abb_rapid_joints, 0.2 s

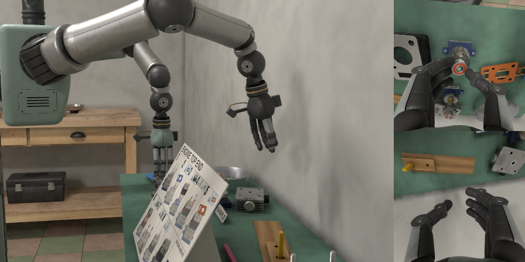R joints 119 45 -124 88 -67 9 58, 648 -350 266, 26 -3 -96, 27 96 4, 25, tips 0 -23 145, 23 21 147, 0 20 147, -23 21 147. L joints 101 6 -113 104 -66 4 85, 439 -18 128, 1 0 -100, 20 98 0, 23, tips 0 20 145, 23 -18 146, 0 -21 147, -23 -18 146. Torso joints 784. Base. Camera -10 -1405 512, 38 91 -17, 92 -38 1
T_ROB_R: MoveAbsJ [118.9,45.1,-124.3,88.2,-66.7,8.8,58.1], vmax, fine, tool0;
T_ROB_R: g_MoveTo 25.4;
T_ROB_R: Set_thumb [0.0,-22.8,144.6];
T_ROB_R: Set_index [23.0,20.6,146.9];
T_ROB_R: Set_middle [0.0,20.3,146.9];
T_ROB_R: Set_ring [-23.0,20.9,146.8];
T_ROB_L: MoveAbsJ [100.5,6.4,-113.1,104.1,-66.1,4.2,85.0], vmax, fine, tool0;
T_ROB_L: g_MoveTo 23.4;
T_ROB_L: Set_thumb [0.0,19.8,144.6];
T_ROB_L: Set_index [23.0,-17.9,146.0];
T_ROB_L: Set_middle [0.0,-21.3,147.4];
T_ROB_L: Set_ring [-23.0,-17.8,145.9];
Set_torso [783.5];
Set_base [0.0,0.0,0.0];

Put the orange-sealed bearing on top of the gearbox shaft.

T_ROB_R: g_MoveTo 25.0;
T_ROB_R: Set_thumb [0.0,-23.3,144.4];
T_ROB_R: Set_index [23.0,20.4,146.9];
T_ROB_R: Set_middle [0.0,20.2,146.9];
T_ROB_R: Set_ring [-23.0,20.2,146.9];
T_ROB_L: MoveAbsJ [100.4,6.5,-113.2,104.1,-66.0,4.1,85.0], vmax, fine, tool0;
T_ROB_L: g_MoveTo 25.3;
T_ROB_L: Set_thumb [0.0,20.9,144.6];
T_ROB_L: Set_index [23.0,-19.4,146.0];
T_ROB_L: Set_middle [0.0,-21.6,147.2];
T_ROB_L: Set_ring [-23.0,-19.3,145.9];
